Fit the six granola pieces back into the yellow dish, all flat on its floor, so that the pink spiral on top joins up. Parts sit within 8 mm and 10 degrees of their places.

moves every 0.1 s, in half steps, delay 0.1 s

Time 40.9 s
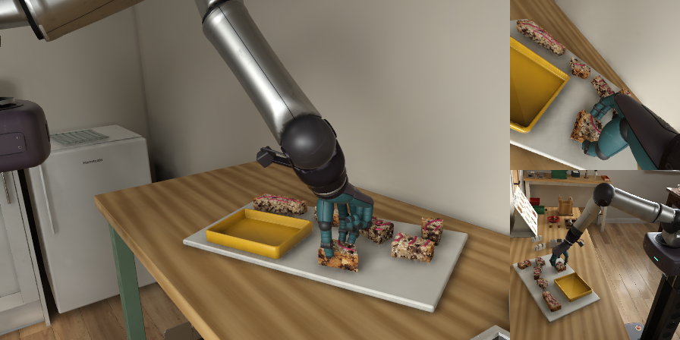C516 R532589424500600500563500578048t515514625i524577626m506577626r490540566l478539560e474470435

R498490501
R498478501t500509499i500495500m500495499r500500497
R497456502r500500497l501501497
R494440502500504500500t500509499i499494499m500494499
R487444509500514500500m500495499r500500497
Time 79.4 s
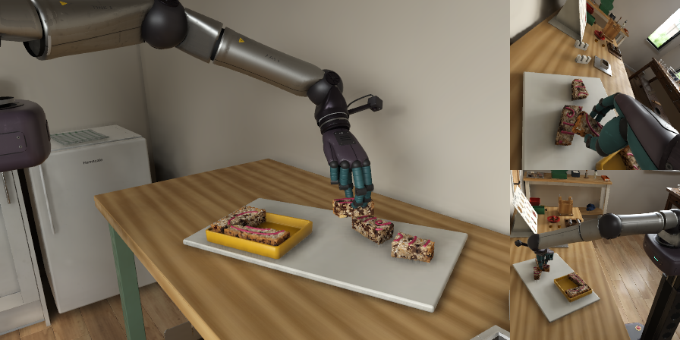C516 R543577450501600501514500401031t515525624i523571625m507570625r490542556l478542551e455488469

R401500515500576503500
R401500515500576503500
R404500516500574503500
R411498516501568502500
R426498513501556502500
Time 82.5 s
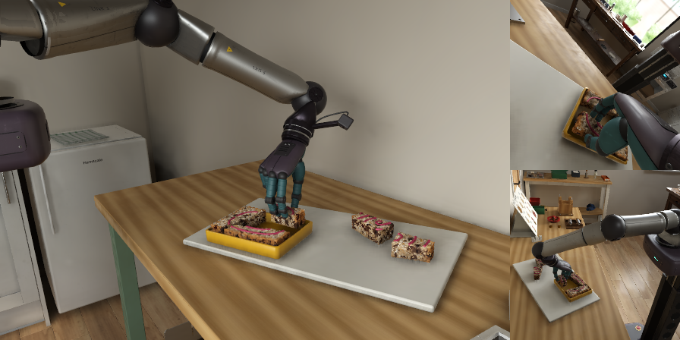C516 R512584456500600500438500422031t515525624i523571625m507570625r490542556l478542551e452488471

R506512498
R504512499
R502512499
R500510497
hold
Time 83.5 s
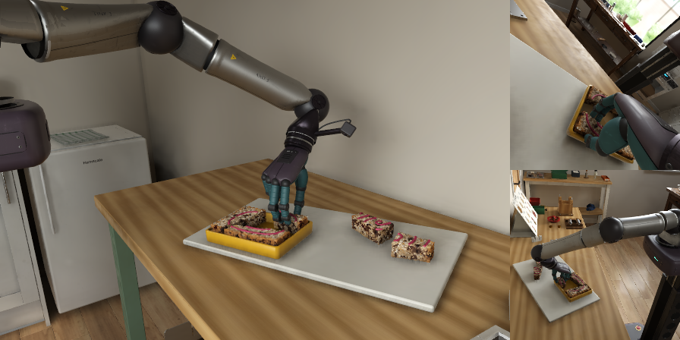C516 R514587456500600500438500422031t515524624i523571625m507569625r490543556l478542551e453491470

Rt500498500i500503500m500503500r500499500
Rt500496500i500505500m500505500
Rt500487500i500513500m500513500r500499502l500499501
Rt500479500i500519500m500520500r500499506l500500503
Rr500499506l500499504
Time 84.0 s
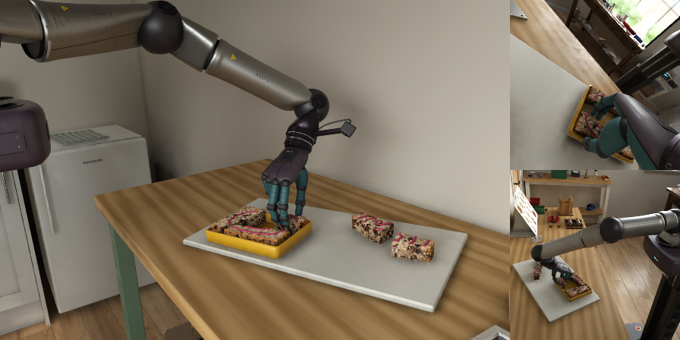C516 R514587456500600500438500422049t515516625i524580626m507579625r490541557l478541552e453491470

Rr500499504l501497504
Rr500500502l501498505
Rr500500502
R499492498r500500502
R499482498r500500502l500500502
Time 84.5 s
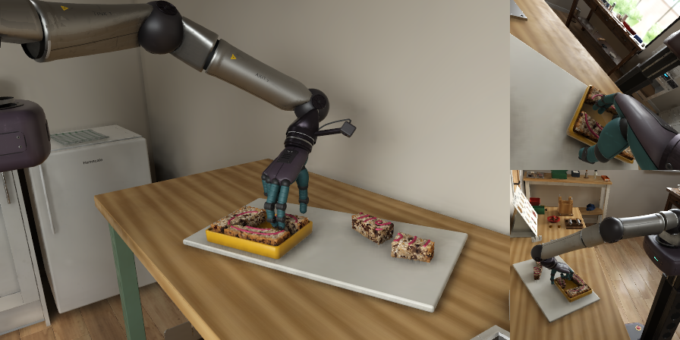C516 R514587456500600500438500422076t515501624i524592625m507592625r490540563l479539558e453491470

R500466497r500500502
R500452497r500500502e493474505
R507454493500492500500e492478506
R517470486500484500500e495492503
R534484476500466500500
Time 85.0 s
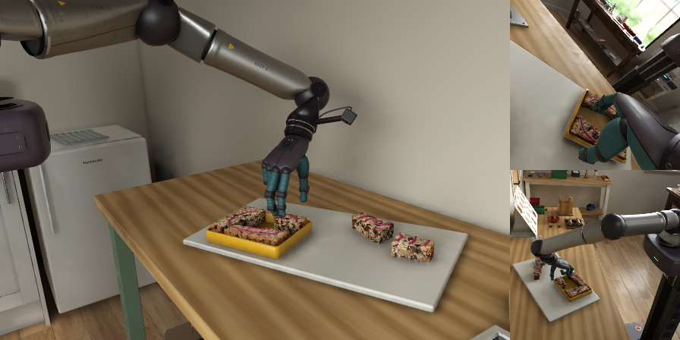C516 R514580456500600500439500421076t515501624i524592625m507592625r490540566l478539560e452487471

R554494465500450500500
R570498456500436500500
R579500452500428500500
R584500449500424500500
R585498448500424500500
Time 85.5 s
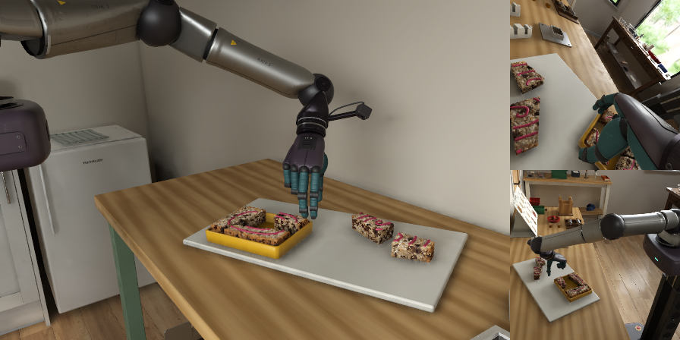C516 R526579449499600500473500404076t515501624i524592625m507592625r490540566l478539560e452487471

R584498446500424500500
R584498446500422497500
R585498448500422497500
R585498448500422497500
R585498448500422497500
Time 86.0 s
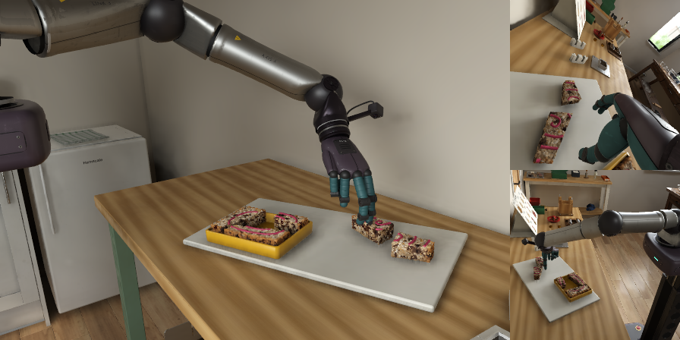C516 R544579439499600500527500404076t515501624i524592625m507592625r490540566l478539560e455485468

R585498448500422497500
R581498448500424497500
R576498452500430497500
R563504461500442497500
R547512470502458499500
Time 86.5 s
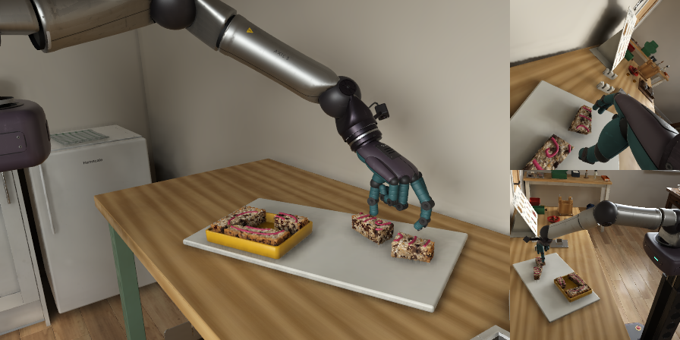C516 R561579429499600500572500430076t515501624i524592625m507592625r490540566l478539560e463481458

R528520481500474500500
R513526491
R502522496
R499514498502498499500
hold
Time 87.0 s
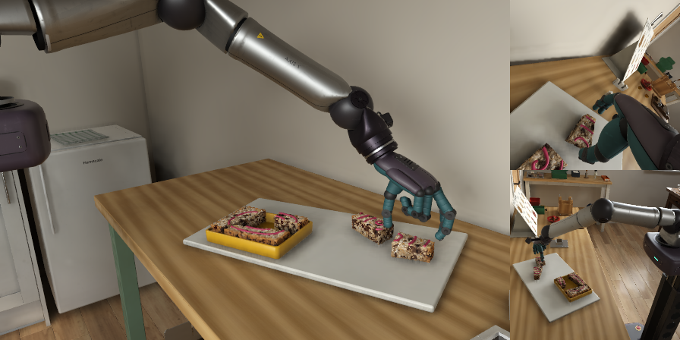C516 R566584426499600500582500442076t515501624i524592625m507592625r490540566l478539560e469481450

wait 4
R498498501
hold
hold
R497498500
hold
hold
hold
R499504498
R499512498
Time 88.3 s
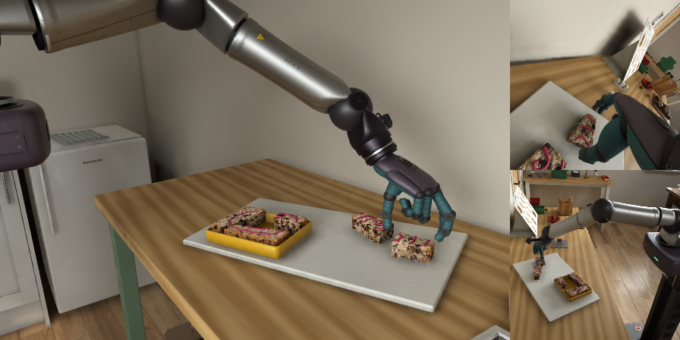C516 R566584426500600500582501442076t515501624i524592625m507592625r490540566l478539560e469481450

R499520498499500498500
R499524498
R499522498
R499518498
R499510498
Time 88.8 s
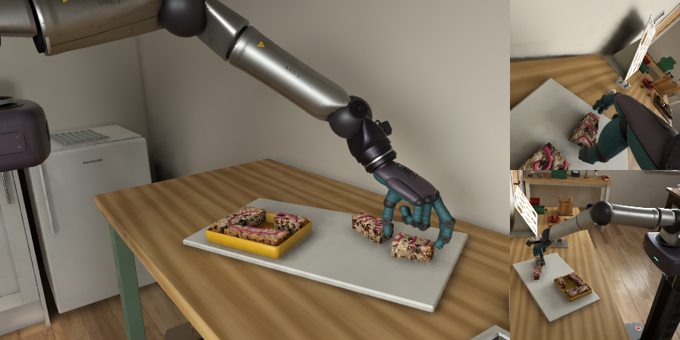C516 R566588426500600500582500442076t515501624i524592625m507592625r490540566l478539560e469485450

hold
hold
hold
Rt500505500i500495500m500495500
hold
Rt500505500i500495500m500495500
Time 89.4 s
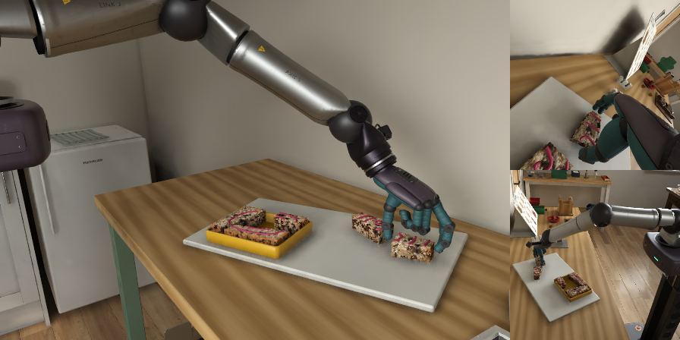C516 R566589426500600500582500442075t515502624i524592625m507591625r490540566l478539560e470486450

Rt500505500i500495500m500495500
Rt500505500i500495500m500495500
Rt500505500i500495500m500495500
Rt500503500i500499500m500499500
Rt500508500i500498500m500498500r500500498l501500498
Rt500510500i500497500m500497500r500500497
R497490500t500510500i500495500m500496499l501500497
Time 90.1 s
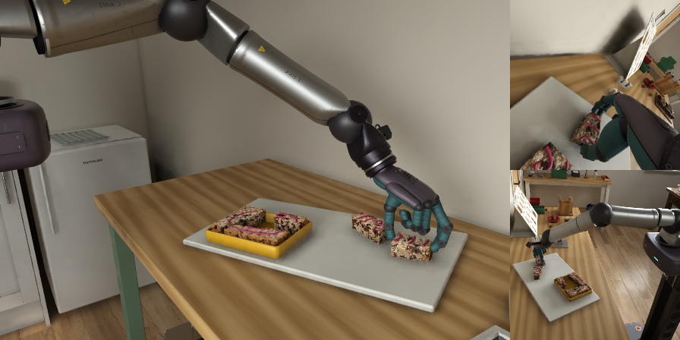C516 R566589426500600500582500442062t515508624i524585625m507585625r490540565l479539559e470486450

R497480500m500495499r500500497l501500497
R497456500r500500497
R494438502l501500498
R477436509r500500497l500500498
R454450518
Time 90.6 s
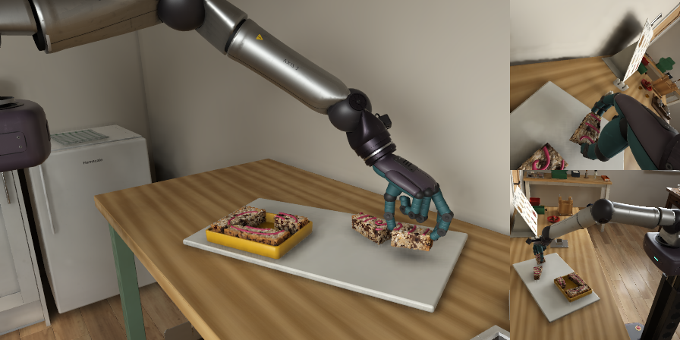C516 R565583426500600500582500442061t515509625i524584625m507584625r490540561l479539555e469482451

R419470530r500501497l500500498
R388484542
R360494551500498500500r500501498l500501498
R346498556
R340498558
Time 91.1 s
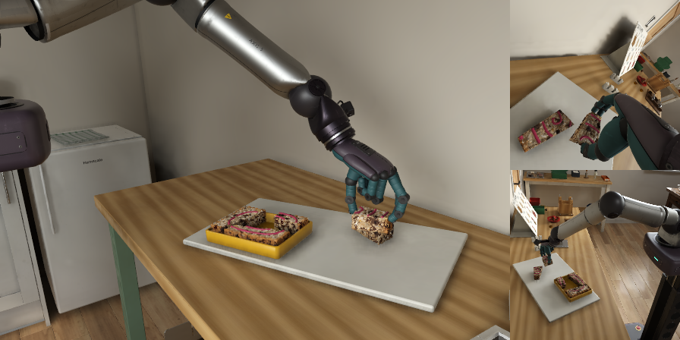C516 R546578434501600500582499443061t515509625i524584625m507584625r490541558l479540552e458469461

R341498559500498503500t501509500r500501499l500501499
R346498556
R356500552
R382500541i499495500r499501499l500501499
R411502530500498500500
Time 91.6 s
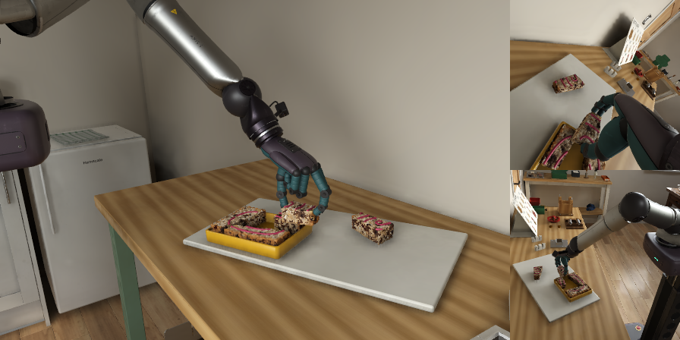C516 R515578446500600500583500444060t516509625i524584625m507584625r490542557l478541551e435462476

R448506517
R473512507
R490512500
R497508500501500502500
hold
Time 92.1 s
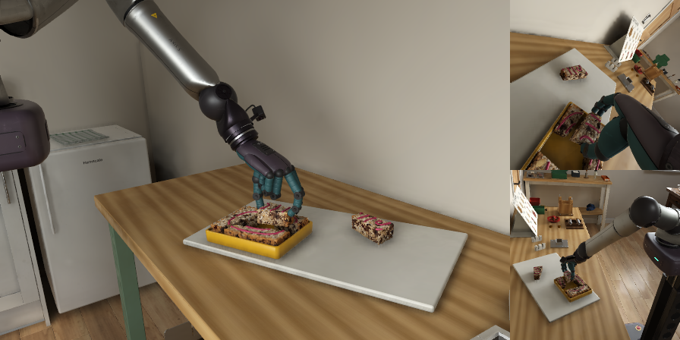C516 R506579449500600500583500444060t516509625i523584625m507584625r490542556l478542551e425462481

hold
hold
hold
hold
R499500496
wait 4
R501500494
R501502494
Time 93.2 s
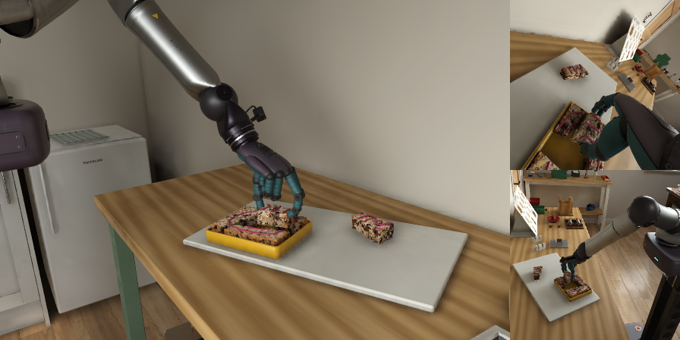C516 R506580449500600500583500444060t516509625i523584625m507584625r490542556l478542551e426462481

R501506494
R500510497
R500512497
R500514497
R500514497
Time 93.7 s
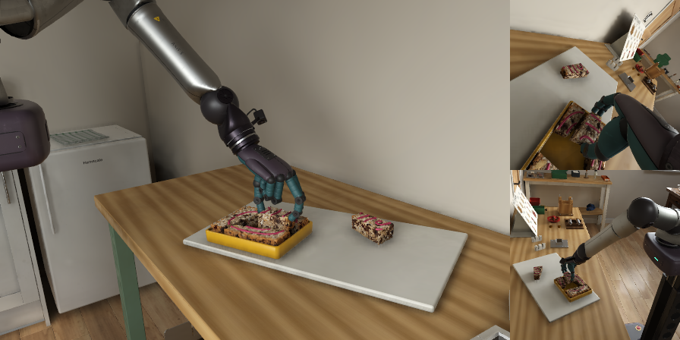C516 R507582449500600500583500444060t516509625i523584625m507584625r490542556l478542551e427463481

R500514497
R502512496
R504512495
R505512494
R507512495
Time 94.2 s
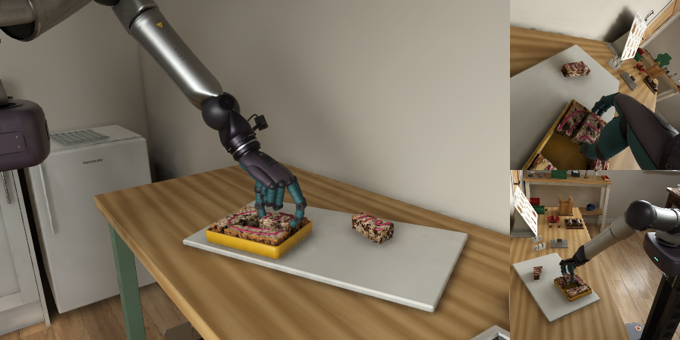C516 R507585448500600500583500444060t516509625i523584625m507584625r490542556l478542551e428466482

R507512495
R502512496
hold
hold
hold
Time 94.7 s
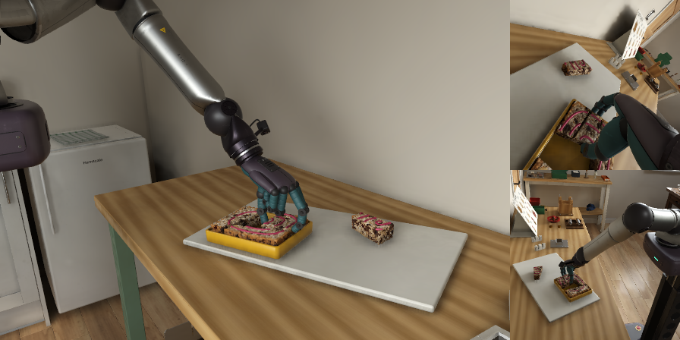C516 R508587448500600500583500444060t516509625i523584625m507584625r490542556l478542551e429468482

Rt500508500i500496500m499496500r500501500
Rt500503500i500498500m500498500
R500498497t500499500i500501500m500501500r500499500
Rt500497500i500503500m500503500r500499500
Rt500496500i500505500m500505500
hold
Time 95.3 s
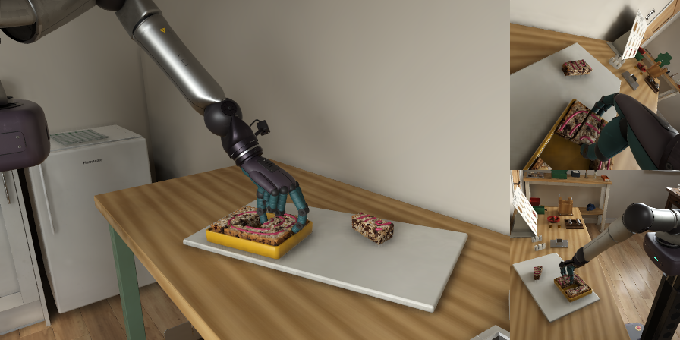C516 R508587448500600500583500444064t515507625i523586625m506586625r490542556l478542551e430468482

Rt500498500r500500503l500500502
R499492498r500499504l500499503
R499482498r500499508l501498506
R500466497r500499506l501499503
R500454497500498500500l501497504
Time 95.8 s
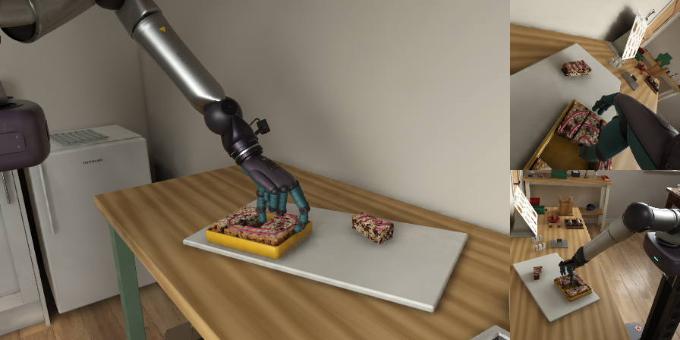C516 R508586448500600500583500444070t515504625i523589625m506589625r490541560l478541554e429468482

R509456496500492500500r500500502l501499503
R520470498500482500500r500500502
R543486499500468500500
R566496500500452500500l500500501
R586498501500438500500l500500501
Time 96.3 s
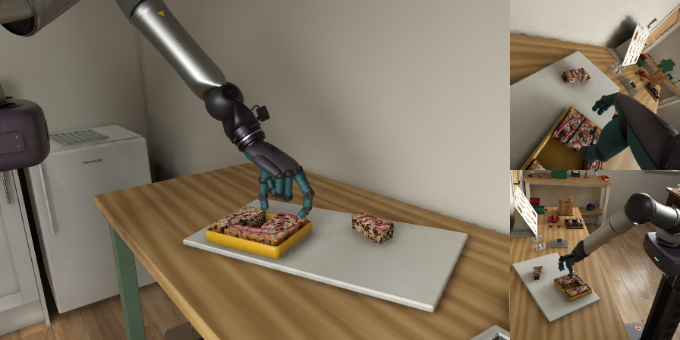C516 R511579448500600500588500452071t515504625i523589625m506589625r490541565l479539558e431460478

R596498501500430500500
R602498502502424499500
R602498502502424499500
R602496502503424498500
R597496503502426499500
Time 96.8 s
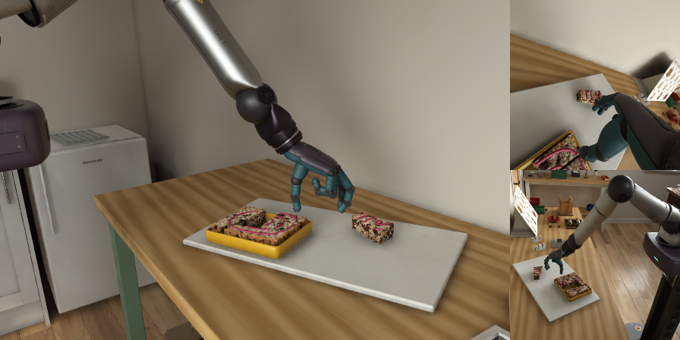C516 R529580449499600499600501497071t515504625i523589625m506589625r490541566l479539559e455453455

R594494502503430498500
R590494503502434499500
R582494499503444498500
R568498496503456498500
R547506494503470498500
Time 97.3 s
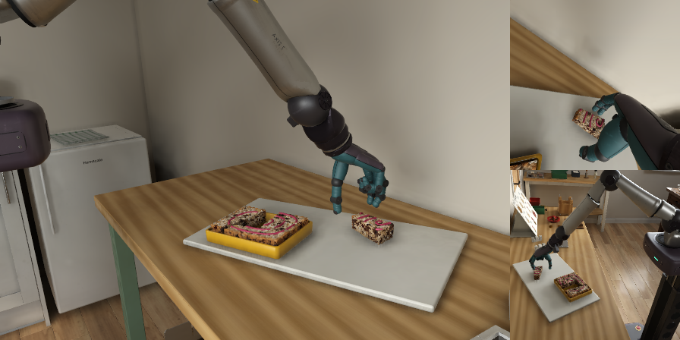C516 R547581451499600499590502544071t515504625i523589625m506589625r490541566l479539559e475459411

R524518496
R509522499
R500518500
hold
hold
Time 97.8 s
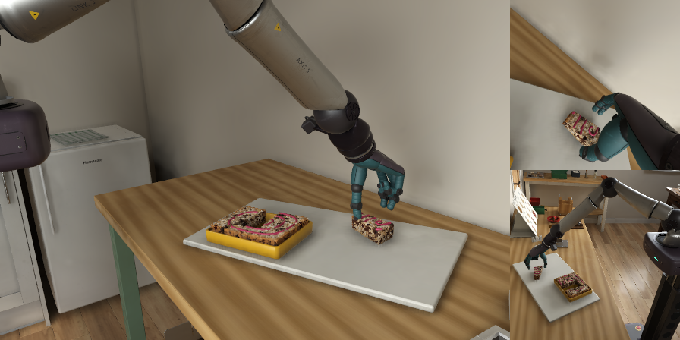C516 R554583450500600500583501556071t515504625i523589625m506589625r490541566l479539559e479472394

hold
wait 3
R497498502
R495498503
hold
hold
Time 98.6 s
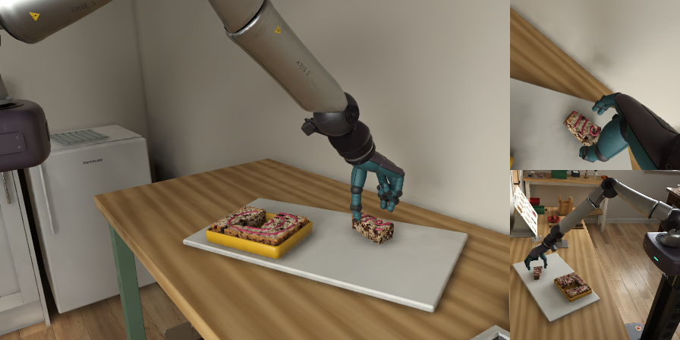C516 R554584450500600500583500556071t515504625i523589625m506589625r490541566l479539559e479473394

hold
R497504500t500502500i500497500m500496500
R497512500t500510500i500495500m500495500
R497520500m500495500
R498524501t500503500i500495500m500495500
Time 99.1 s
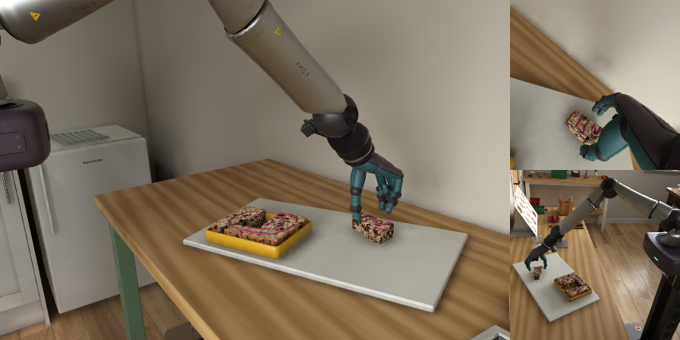C516 R553585450500600500583500556062t515509625i523586625m506586625r490541566l479539559e479473394

R500520500t500503500i500495500m500495500
R498516501t500500499i500499500m500499500
R497510500t500506500i500498500m500498500r500500499l500500499
Rt499500500r500499500l500500501
Rt500504500i500496500m500496500r500500499l500500499
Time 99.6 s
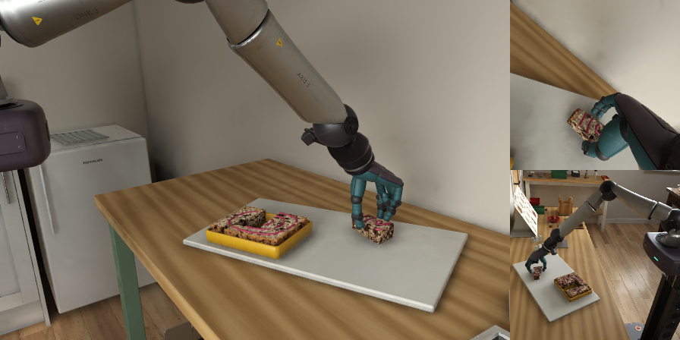C516 R554589450500600500583500556052t515514624i523582625m506581625r490541565l479539559e480476395

Rt500499500i500499500m500499500r500500501l500500501
Rt500499500
hold
Rt500505500i500495500m500495500
Rt500505500
Ri500495500m500495500
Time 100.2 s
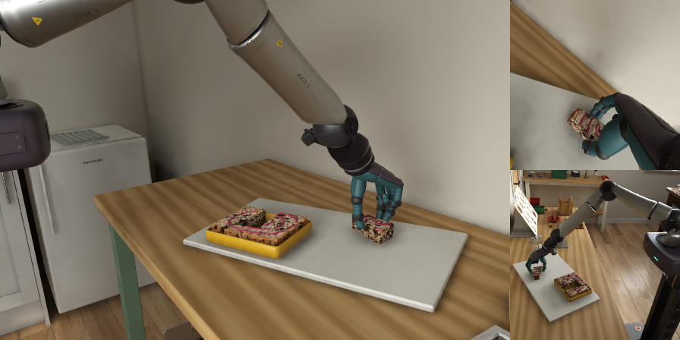C516 R554589450500600500583500556047t515516625i523578625m506577625r490540566l478539560e480476395

Rt500504500i500495500m500495500
Rt500504500i500495500m500495500
Rt500504500i500495500m500495500
Rt500501500i500499500m500499500
Rt500506499i500498499m500498499r500500499l501500499
Rt501510498i500497499m500497498r500500497l501500497
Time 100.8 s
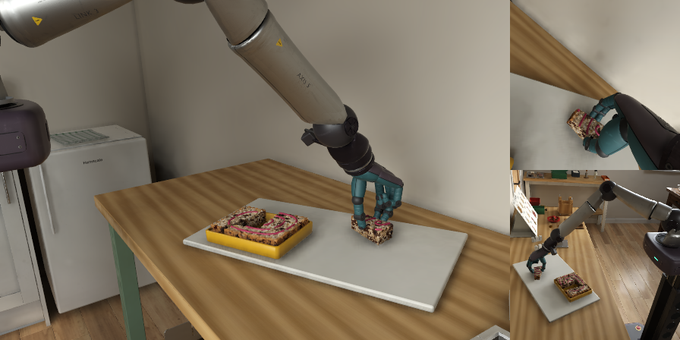C516 R554589450500600500583500556038t515519625i524572626m506572626r490540566l478539560e480476395

hold
R498494501t501510498i500495499m500495499r500500497
R498486501r500500497l501501497
R497468500
R496448501t500508499r500500497
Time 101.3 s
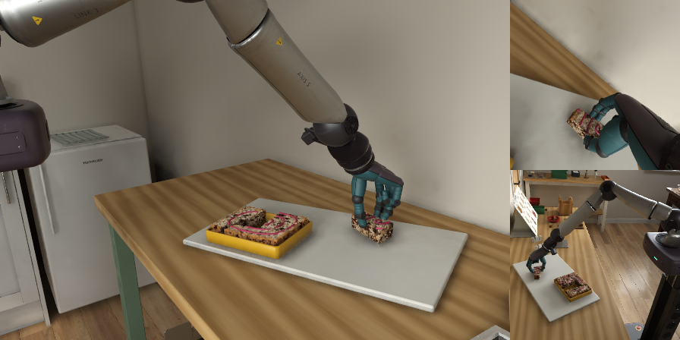C516 R554588450500600500583500556035t515521624i524571625m507572625r490540562l479539556e480476395

R487438502500504500500r500500497l500500498
R473442504500512500500
R451462507500524500500r500501497l500500498
R429480510500538500500
R413490512500548500500
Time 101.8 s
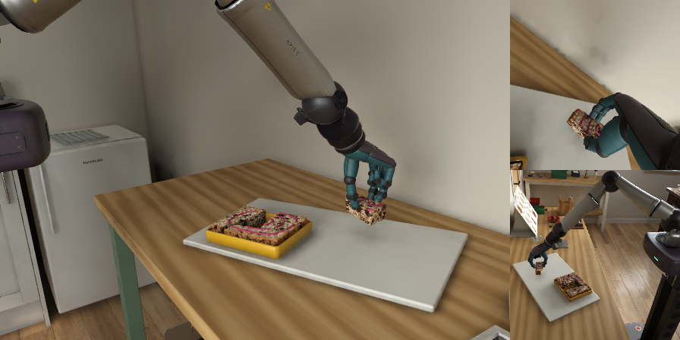C516 R547579452499600500588501547035t515521625i524571625m507571625r490541558l479540552e475459408

R402490510500558500500r500501499l500501499e411432733
R394490508499564498500e390460730
R385492510499570498500e370484722
R379494511498572497500t501509499i499496500r499501499l500501499e351508713
R375494514499574498500e334526696
